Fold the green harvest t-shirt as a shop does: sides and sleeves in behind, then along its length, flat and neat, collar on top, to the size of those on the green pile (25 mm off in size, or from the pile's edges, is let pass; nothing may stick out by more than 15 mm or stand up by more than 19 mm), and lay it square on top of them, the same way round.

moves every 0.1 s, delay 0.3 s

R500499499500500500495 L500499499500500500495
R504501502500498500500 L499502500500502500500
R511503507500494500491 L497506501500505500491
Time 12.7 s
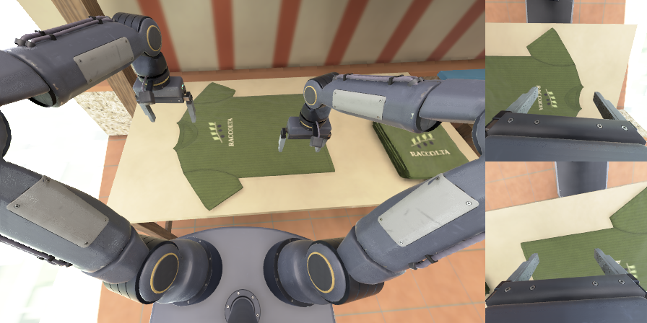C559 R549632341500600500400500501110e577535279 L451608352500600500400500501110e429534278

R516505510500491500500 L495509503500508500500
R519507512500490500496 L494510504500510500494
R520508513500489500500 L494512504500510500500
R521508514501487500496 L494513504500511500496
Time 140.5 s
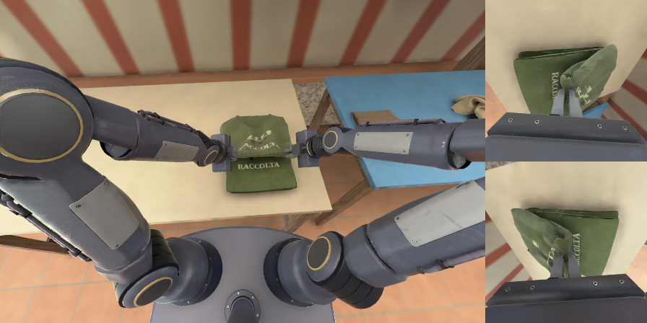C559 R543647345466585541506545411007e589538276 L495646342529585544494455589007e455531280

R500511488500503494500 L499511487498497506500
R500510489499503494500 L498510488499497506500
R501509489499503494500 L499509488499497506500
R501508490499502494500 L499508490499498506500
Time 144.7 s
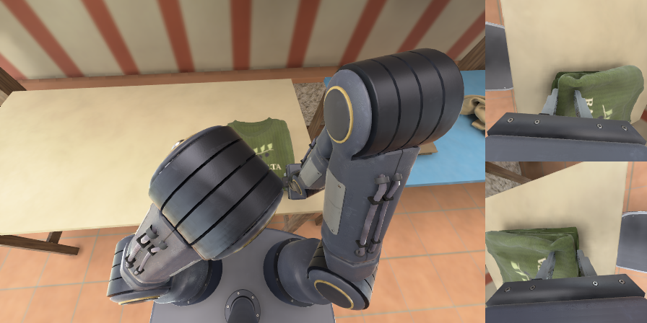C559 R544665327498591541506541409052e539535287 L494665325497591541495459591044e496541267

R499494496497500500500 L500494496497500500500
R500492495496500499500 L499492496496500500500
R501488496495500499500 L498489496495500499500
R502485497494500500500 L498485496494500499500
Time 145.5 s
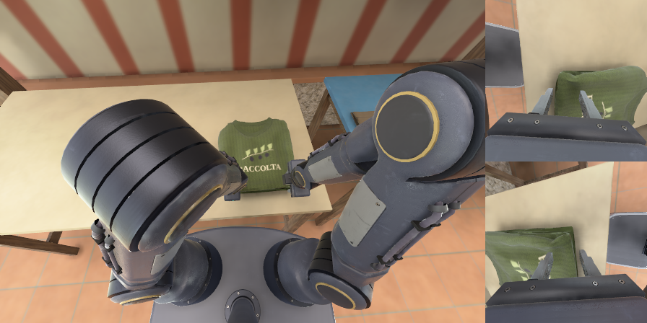C559 R545659325498595532506532405052e549531277 L494659322498595532494468595051e483534268

R508484507495500501500 L490484507495501499500
R509483509495500501500 L489484508495500499500
R509483511495500500500 L488483509495500498500
R509484511495500500500 L488483510495500498500
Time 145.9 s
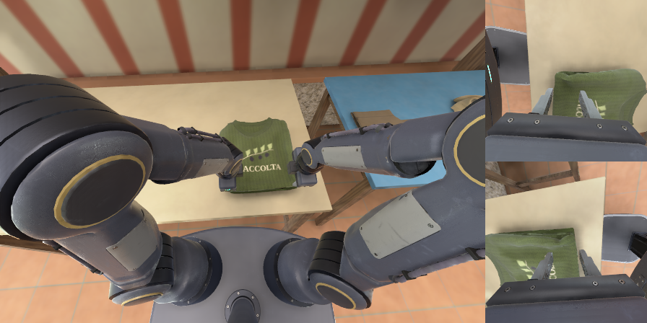C559 R548649327498598521506521402052e563529269 L490649324499598520494480598051e466530270

R510485513495500501500 L488485512496500499500
R511486515495500502500 L487487513496500499500
R512488516496500502500 L486488515496500498500
R511489517497500501500 L486489516497500498500
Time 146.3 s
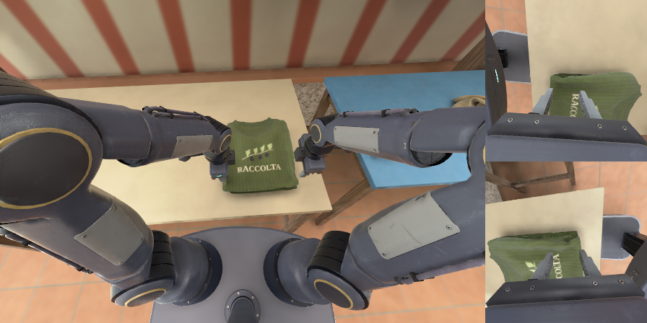C559 R553642332497599513506513401052e566530270 L485642329502599512494488599051e457529272

R511489519497500501500 L486489517497500498500
R511490520497500502500e492503517 L486490517497500497500
R511490521497500502500 L485491519497500497500
R511491521497500502500 L486492520498500498500
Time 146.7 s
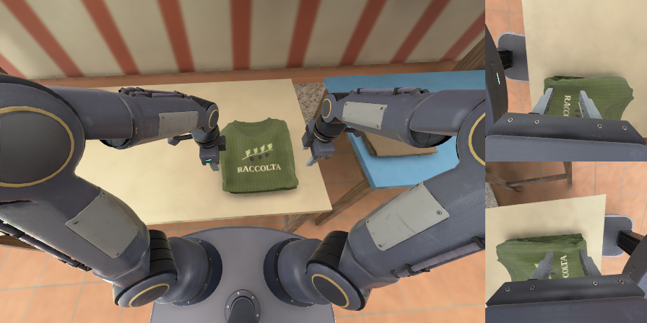C559 R557637339495600507506507400052e566530273 L480637335504600507494493600051e453530274

R511493521498500502500 L487493520499500498500
R510494521498500502500 L487493520499500497500
R509495521498500502500 L487495519498500498500
R509496521499500502500 L488496519499500498500
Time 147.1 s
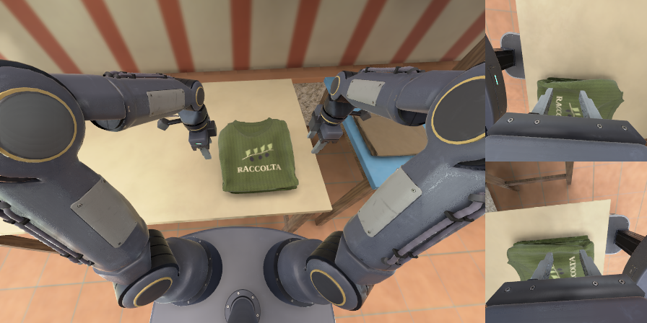C559 R562633349492600502506503400052e563532281 L474633343508600503494498600051e450531279

R508497519500500502500 L490497518500500498500
R507498517500500502500 L490498516500500498500e503505513
R504499510 L493499510
hold
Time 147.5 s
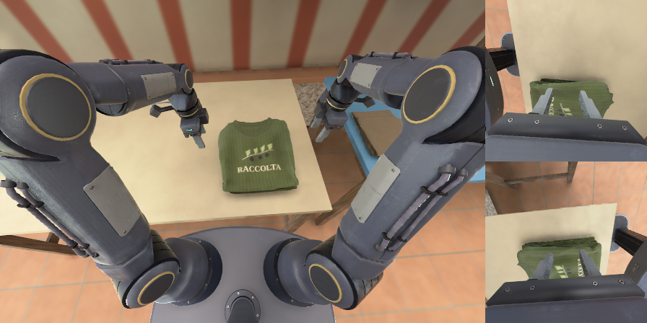C559 R567631358489599499506500400052e562536290 L468631352511599500494500600051e450533285

R500499499
hold
hold
B500506500
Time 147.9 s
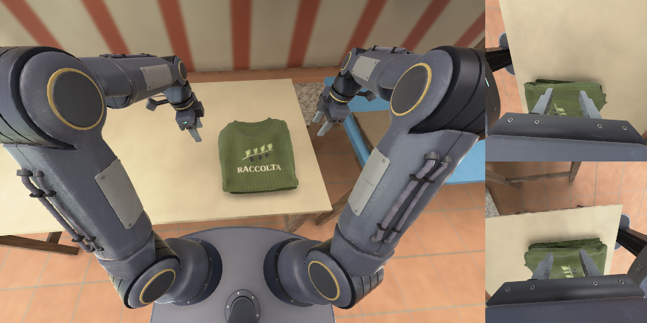C559 R569631363487599499506500400052e563538294 L465631357513599500494501600051e450534288

B499519500
R497498499500500500500 B498533500
L495500499500500499500 B497545500
B496554501
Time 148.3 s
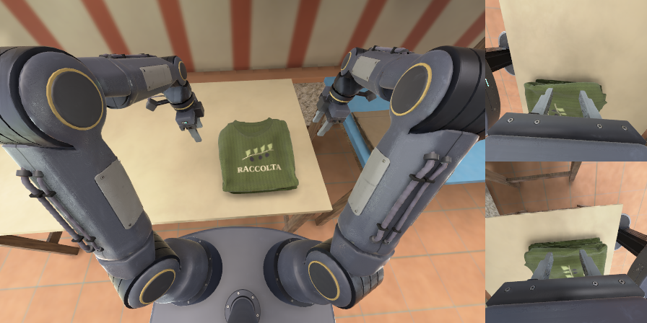C559 R568631363487599499506500400052e560538294 L465631357513599500494500600051e447534288

B496557501
B496555501
R502500499 B496548500
B497540500
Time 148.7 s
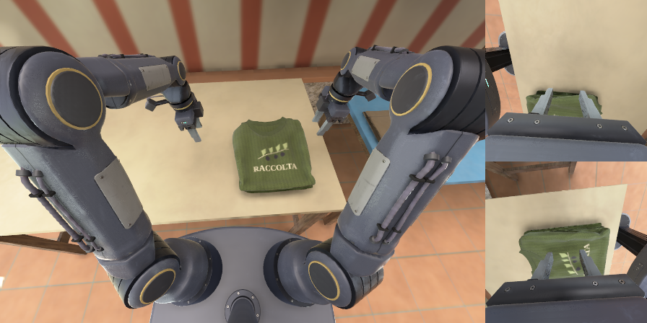C559 R568631363487599499506500400052e559538294 L465631357513599500494501600051e447534288

B498527500
B499512500
hold
hold
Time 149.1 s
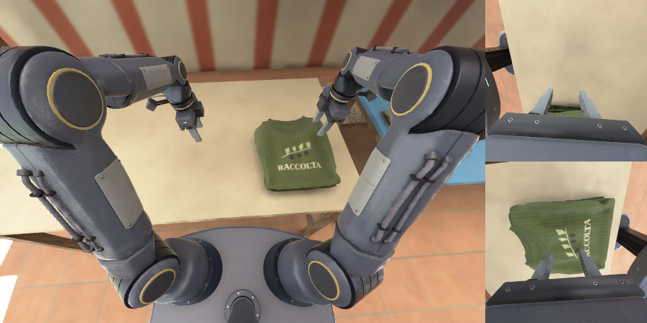C559 R569630363487599499506500400052e563538295 L466631357514599500494501600051e450534289

hold
hold
hold
hold
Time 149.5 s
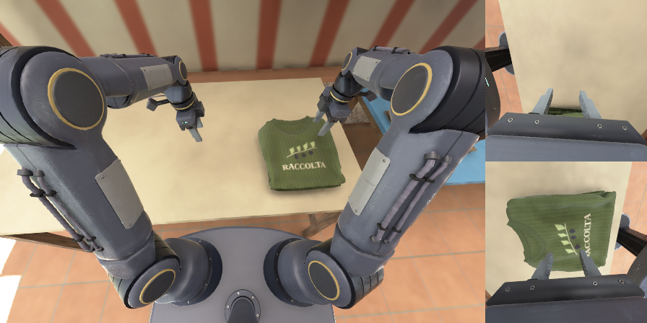C559 R569631363487599499506500400052e562538295 L466631357513599500494501600051e450534289

hold
R495499501500497498518 L498499499500501500492
R490500503500494496500 L497499499500503501500
R487500505499492495500 L496500499500503501500
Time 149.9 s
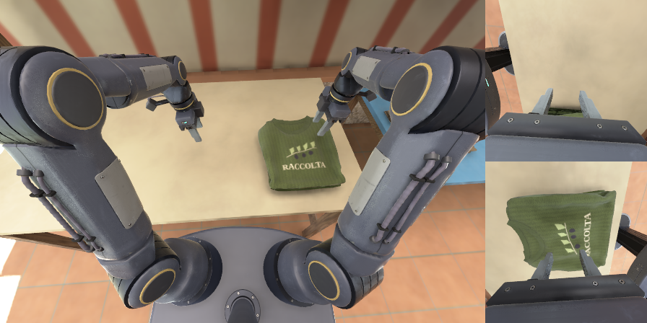C559 R569631363487599499506500400052e563538294 L465631357513599500494501600051e450534289

R487500506499491495500 L496500499501503501500
R486500506499490495500 L495499499501504500500
R485501505499490494500 L496499499500504500500
R485501505500490494500 L495499500500504501500
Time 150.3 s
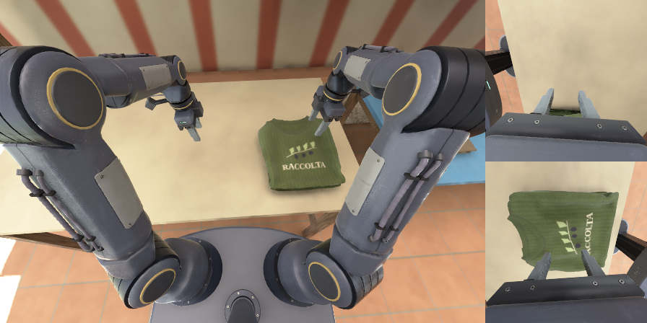C559 R565631365493600497515498401070e559539297 L464631357512599500497501600043e450534289

R485501506500490494500 L495500499500504501500
R484501507499489493500 L495499499501505501500
R484502507499488493500 L494499499501505501500
R484503506499488493500 L494499499500504501500
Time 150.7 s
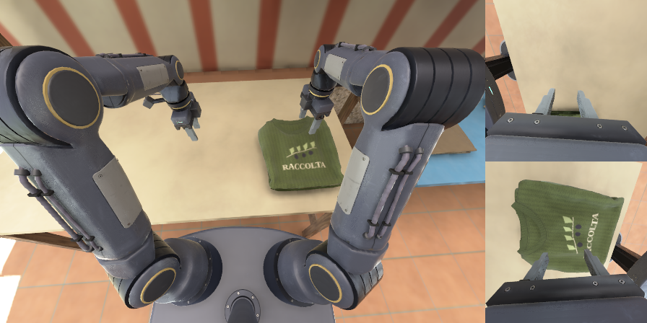C559 R559631368501600495528495404070e555540299 L462631357512599500503500600043e449535289

R483503507499488493500 L495500499500505501500
R483503507499487493500 L494500499500505501500
R483504507499487492500 L494499499500505501500
R483504507499487492500e478509506 L494499500501505501500
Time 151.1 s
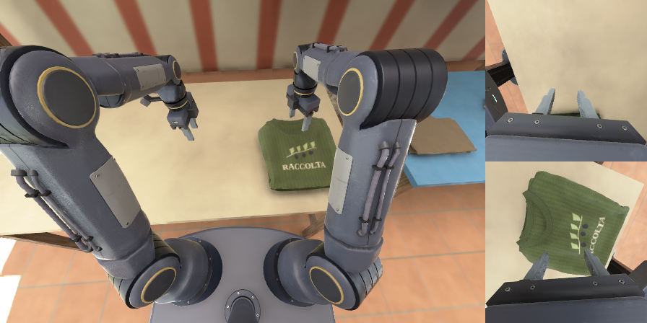C559 R551633372514599495546489412070e546543303 L460631357510599499511500599043e448535289

R483504507499487493500e478509506 L494499500501505502500
R484504507499487493500 L494499499500505502500
R485504507499487493500 L495499499500505501500
R484505506499487492500 L495500500501506501500
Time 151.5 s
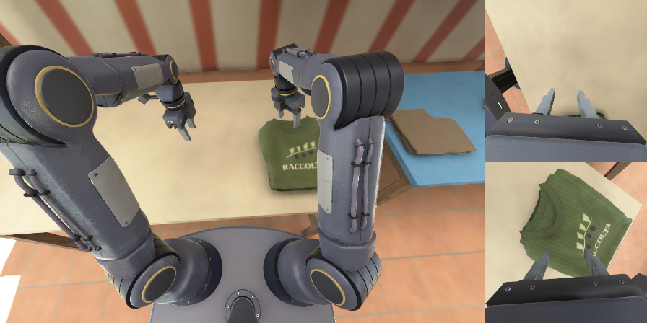C559 R543635375526596497561481423070e537547306 L457631358508600499519499598043e447535289

R483505505497487492500 L494499500501506501500
R484506505495488492500 L494499499500505501500
R485507505494488493500 L494499499500505501500
R485508504493489493500 L494499499501505501500
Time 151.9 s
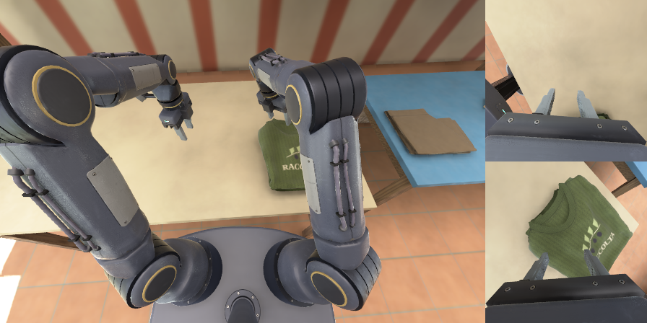C559 R536637379537593501572472437070e529551308 L454631358506600499527499596043e446535289

R486509504493489493500 L494499499501505501500
R486510504494489493500 L495499499500505501500
R487511504494489493500 L495499500500505502500
R487511504494489493500 L495499500501505502500
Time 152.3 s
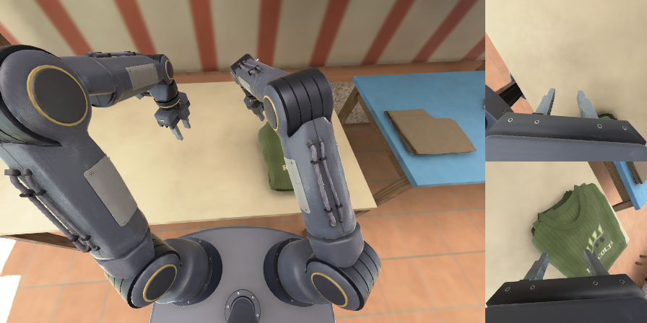C559 R530640381546589500578459452070e524557312 L452631358505600499533499594043e445535289

R488512504494490493500 L495499499501504501500
R489512504494490494500 L496499499500504501500
R489512503494490494500 L496500499500505501500
R490512503494491494500 L496500499500504501500
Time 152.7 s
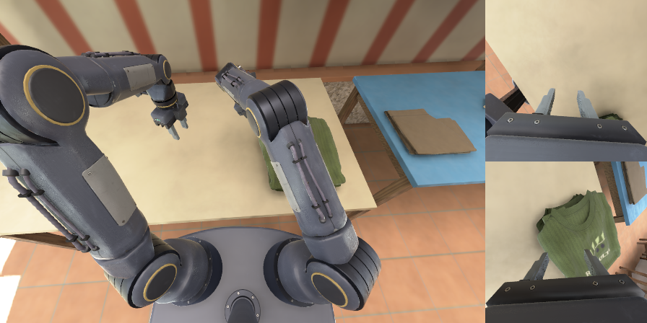C559 R524645383556583500579447470070e517566315 L449631358503600499541499591043e444535289

R490512503495492494500 L496499499501504501500
R492511502495492495500 L496499500501504501500
R492510502496492495500 L497499499500503501500
R493509502496493495500 L497499499500503501500
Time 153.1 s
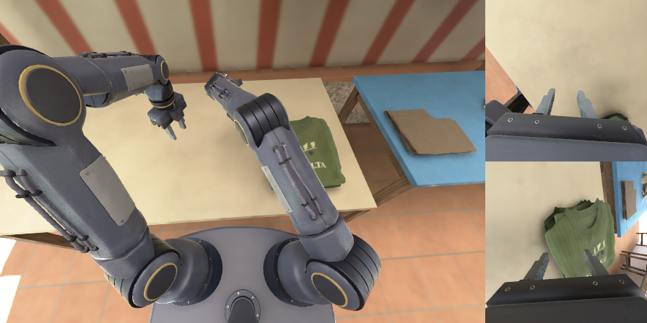C559 R518651385565576501576436489070e511578319 L447631358501600499547500588043e443535289

R494508501496494496500 L498499499500503500500
R497505500 L499499499500502500500
hold
hold
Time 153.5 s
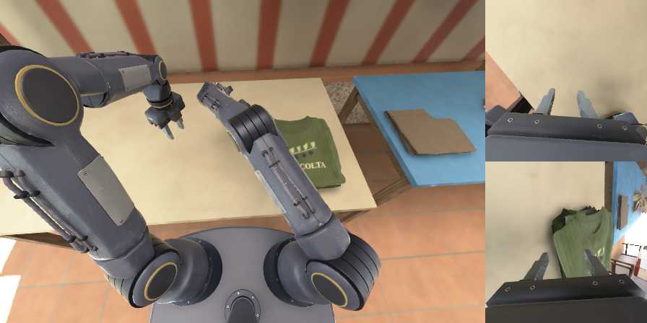C559 R515655386570572503572430500070e507584319 L445631358500600500551500586043e443535289

R501499499
hold
L502499499
hold
R501499499500499500500
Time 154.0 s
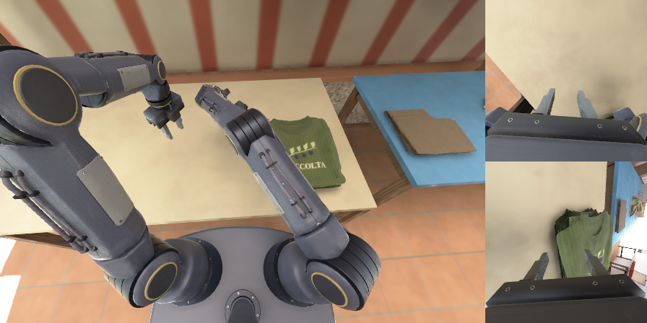C559 R514657387571571504571429504070e507586320 L445631358500600500553500585043e442535289

hold
R501499499500500500500
hold
R502501499500500499500
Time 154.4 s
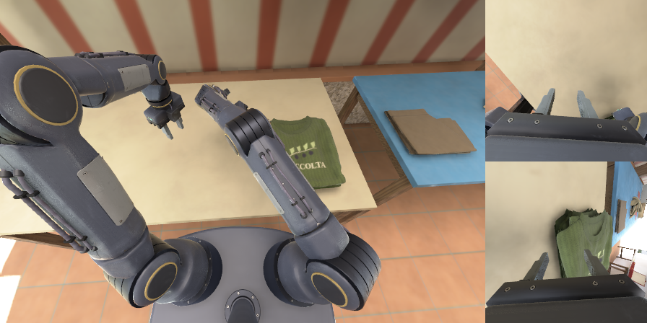C559 R514657387571571504571429504070e507586320 L445631358500600500553500585043e443535289

R503502499501500496500
R504504500501500493500
R504506500500500492500
R505507500500500491500
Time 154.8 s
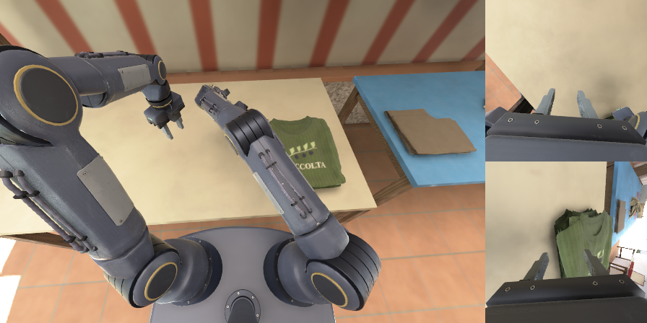C559 R514657387572570504569428504070e506587320 L445631358500600500553500585043e443535289

R506508500501500490500
R506508500501500490500
R505507500501500491500
R505506500501500491500
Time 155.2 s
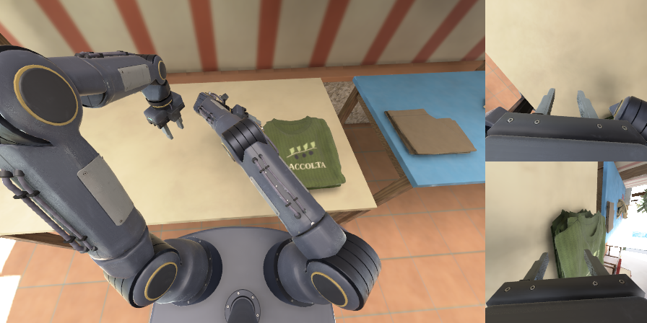C559 R516660387580560504560420504070e504594320 L445631358500600500553500585043e443535289

R505505499501500493500
R503503499500500495500
hold
hold
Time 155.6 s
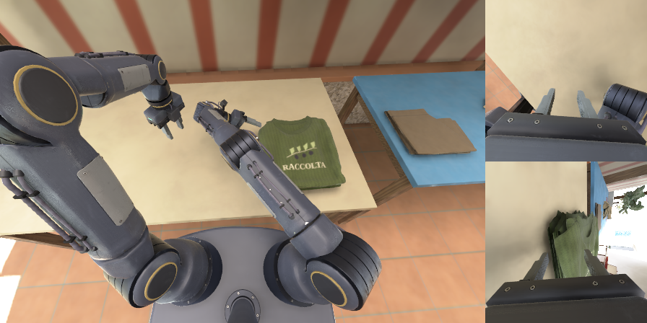C559 R518664388588547505547412503070e502607321 L445631358500600500553500585043e443535289

hold
hold
hold
R503499498
hold
